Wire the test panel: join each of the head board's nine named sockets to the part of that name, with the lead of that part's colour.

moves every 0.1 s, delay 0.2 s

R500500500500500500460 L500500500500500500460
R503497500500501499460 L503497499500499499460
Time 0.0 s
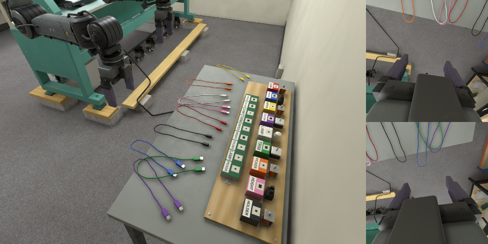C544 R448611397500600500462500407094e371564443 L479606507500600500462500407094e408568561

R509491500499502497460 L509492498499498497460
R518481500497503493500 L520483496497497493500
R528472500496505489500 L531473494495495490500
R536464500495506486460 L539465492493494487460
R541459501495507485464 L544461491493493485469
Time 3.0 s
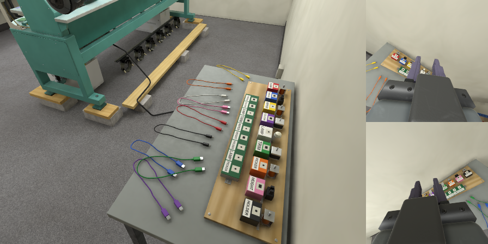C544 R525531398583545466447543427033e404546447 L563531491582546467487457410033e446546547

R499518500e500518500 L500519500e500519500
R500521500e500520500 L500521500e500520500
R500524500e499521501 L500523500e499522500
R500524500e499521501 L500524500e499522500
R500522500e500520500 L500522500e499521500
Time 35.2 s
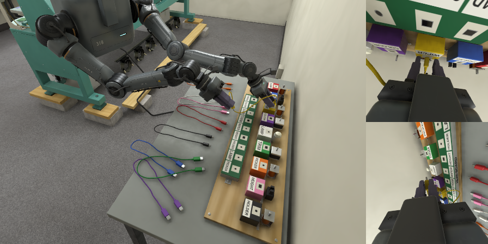C544 R550637416578554468455583532012e426640457 L610665455566570473538500592033e494624506

R498501499501501500500 L466475505508512493500e471532504
R497501498502502500500e498501494 L458473501513521488500e473544520
R493502496503505501500e496501489 L450473496519530482500e475550533
R489502493505508502500e496501487 L445474492523536477500e475545537
R485503489508512502500e496500487 L442474491524537475500e477538537
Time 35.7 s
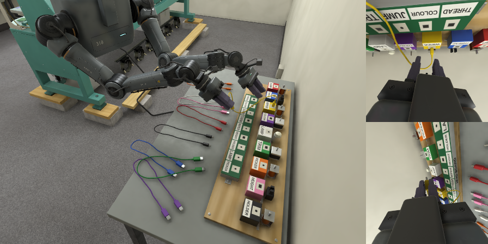C544 R548637415576556467456582536012e425640454 L589650457569563465562474574033e479644513

R482504486510514502500e497499489 L443474491523535473500e482532538
R481504486510515502500 L448476491521532473500e486525537
R481504487510516502500 L454479493519528475500e490519532
R483504487509515502500 L466484495514520481500e493512522
R485504489508513502500 L479490496508513488500e496507513
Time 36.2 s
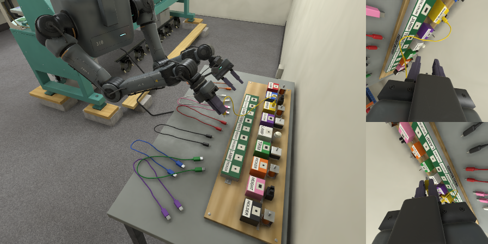C544 R538640408564565459466572561012e423640449 L559637452568548445562422508033e470660533

R489502491506510501500 L491495497e497503505
R493501495504506500500 L498499499501502499500
L500500500
R499501500500501500500
hold
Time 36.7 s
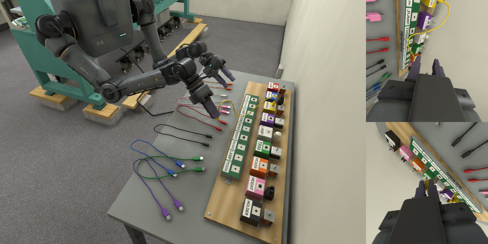C544 R533641404556570456476565572012e423639446 L554634451566546440554416495033e469662537

hold
R500499499
B500501501
R500500500 B497508508
B493521522
B489532533
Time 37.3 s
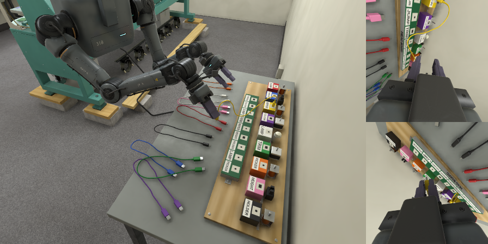C544 R533641404556570456476565572012e425639447 L554634452566546440554416496033e469662539

B488533534
B492524525
B496512512
B497512513
B495523525
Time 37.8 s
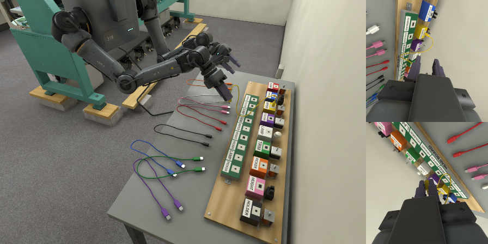C544 R552641436560570462468565569012e438638464 L567634485572546448554416501033e473662559

B493533535
L505500510501500499500 B493533534
B495521522
L496501492
hold
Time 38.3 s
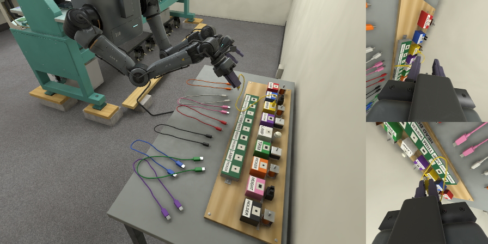C544 R568641465564570468462565566012e451638481 L578634515577545455553415506033e476662580

hold
hold
hold
L499500500
hold
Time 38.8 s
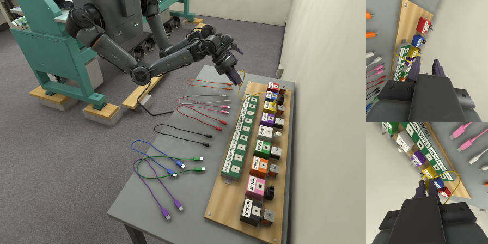C544 R567641463564570469461565565012e451639481 L577634514577545455553416507033e476662579

hold
hold
hold
hold
R501501493504504498500 L500500500503502498500
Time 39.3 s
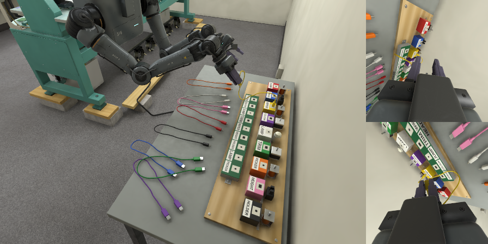C544 R567641463564570468461565565012e451639481 L577634514577545455553416507033e476662580

R502503484509508496500 L500500500508504496500
R504506473515515493500 L500500500514508492500
R505509462521522490500 L500500500519512488500
R505511453526526487500e508492508 L500500500523514486500
R505512449528528487500e509488501 L500500500526515485500
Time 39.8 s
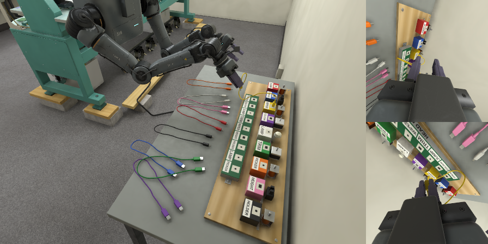C544 R568643454564570470479554582012e453637485 L577634514577545455545411488033e479662585

R506513449527527488500e512483498 L500500499527516485500
R506515454524524489500e512481496 L500499499526516485500
R505519463517517492500 L500499500526516485500
R503522472511511495500 L500500500526515485500
R502522481505506497500 L500501500524514486500
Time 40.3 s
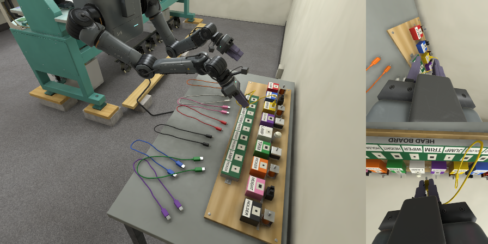C544 R571651428566570473531507595012e458628483 L577634514577545455508423437033e489660597

R501519490 L500500501521513488500
R500513496 L499500500516510491500
R499508498 L500500500510506494500
R500503499
hold
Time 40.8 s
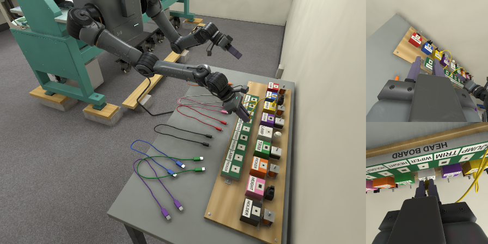C544 R572661421566570473538499593012e459627481 L577634514577545455476455414033e495656604

L500500500500500500500
hold
L500500500
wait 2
R500503500
R499508500
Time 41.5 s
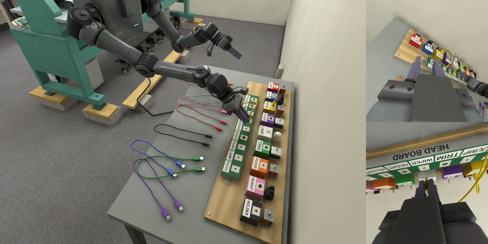C544 R572661420566570473538500593012e459627481 L577634514577545455475457413033e495656605

R499512499
R499514499500500501500
R499513500
R499510500
R499508501
